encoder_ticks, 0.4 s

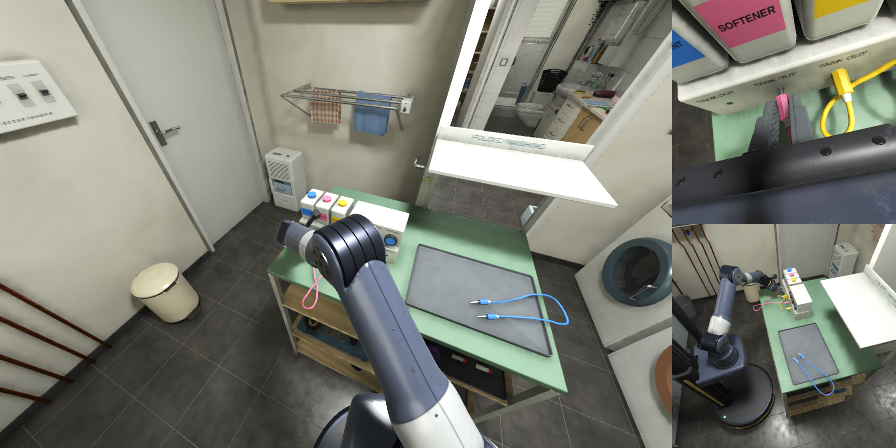R joints -51 60 60 126 -47 91, 578 432 51, 70 -8 -71, -11 -99 0, 15. Torso joints 498. Base. Camera 18 181 671, 71 22 -67, 30 -95 0
1469,2728,2731,3484,1515,3081,15,498,0,0,2048

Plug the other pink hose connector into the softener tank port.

1483,2741,2708,3478,1521,3071,0,498,0,0,2047
